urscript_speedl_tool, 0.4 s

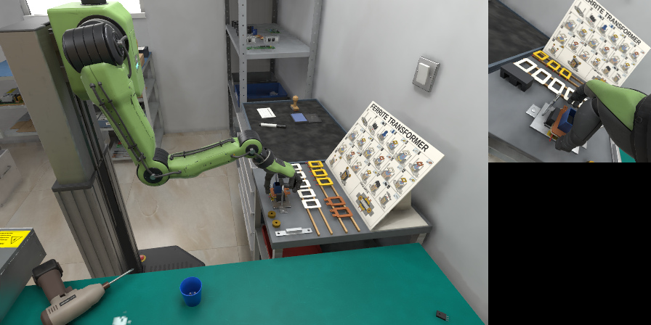R 120 629 811, 2 100 1, 99 -3 13, 74, tips 15 2 124, 24 91 126, 6 91 126, -10 39 65. Base. Camera 1519, 0 54 84, 100 1 0

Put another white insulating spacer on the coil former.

speedl(in_tool([0.010, 0.060, -0.111, 0.01, -0.04, -0.06]), a=5)
rq_move(59)
set_thumb([0.000, 0.000, 0.000])
set_index([0.000, 0.000, 0.000])
set_middle([0.000, 0.000, 0.000])
set_ring([0.000, 0.002, 0.003])
set_base([0.000, 0.000, 0.000])
